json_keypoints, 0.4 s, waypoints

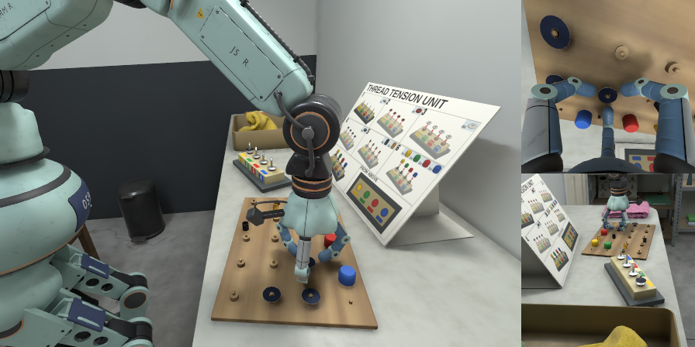R 445 -407 778, 0 0 -100, 71 71 0, 38, tips 0 -27 132, 24 14 133, -24 14 133. Camera 237 -686 1118, 37 83 -43, 90 -43 -5
{"arm": {"points": [445.6, -407.3, 897.9, 424.4, -427.7, 777.9, 465.6, -386.5, 777.8], "thumb": [0.0, -26.9, 132.1], "index": [23.6, 13.6, 132.8], "middle": [-23.7, 13.6, 132.5]}}

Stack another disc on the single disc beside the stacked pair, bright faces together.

{"arm": {"points": [445.4, -407.1, 896.0, 426.8, -425.4, 776.1, 463.3, -388.8, 776.0], "thumb": [0.0, -21.9, 133.1], "index": [18.6, 10.6, 132.8], "middle": [-19.7, 11.6, 132.5]}}
